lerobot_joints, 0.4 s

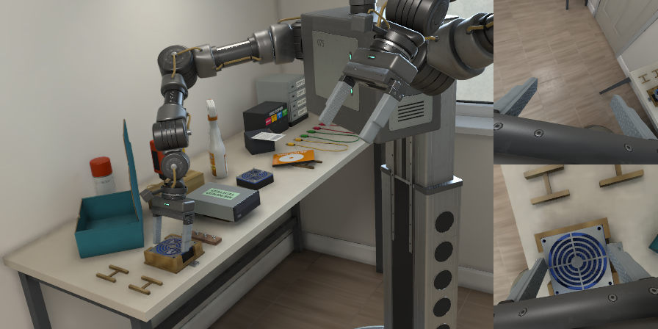R joints 87 17 -124 89 -41 -13 -54, 577 -120 830, 25 17 -95, 56 -83 0, 91. L joints 32 119 1 143 -63 10 -32, 372 459 1256, 64 3 -76, 2 -100 -2, 110. Torso joints 787. Base. Camera 790 1183 1520, -30 -88 -35, -93 36 -10
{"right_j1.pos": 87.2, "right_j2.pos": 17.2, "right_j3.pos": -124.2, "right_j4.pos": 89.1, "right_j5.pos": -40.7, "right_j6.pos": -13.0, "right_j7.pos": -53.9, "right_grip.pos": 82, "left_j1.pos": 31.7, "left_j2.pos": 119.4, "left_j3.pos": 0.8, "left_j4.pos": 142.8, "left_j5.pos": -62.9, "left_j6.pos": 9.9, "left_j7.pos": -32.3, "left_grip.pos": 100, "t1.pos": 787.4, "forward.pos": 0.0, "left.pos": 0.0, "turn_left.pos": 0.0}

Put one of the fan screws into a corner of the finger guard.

{"right_j1.pos": 87.4, "right_j2.pos": 17.3, "right_j3.pos": -124.1, "right_j4.pos": 89.4, "right_j5.pos": -40.9, "right_j6.pos": -13.0, "right_j7.pos": -53.7, "right_grip.pos": 96, "left_j1.pos": 31.7, "left_j2.pos": 119.4, "left_j3.pos": 0.8, "left_j4.pos": 142.8, "left_j5.pos": -62.9, "left_j6.pos": 9.9, "left_j7.pos": -32.3, "left_grip.pos": 100, "t1.pos": 787.4, "forward.pos": 0.0, "left.pos": 0.0, "turn_left.pos": 0.0}
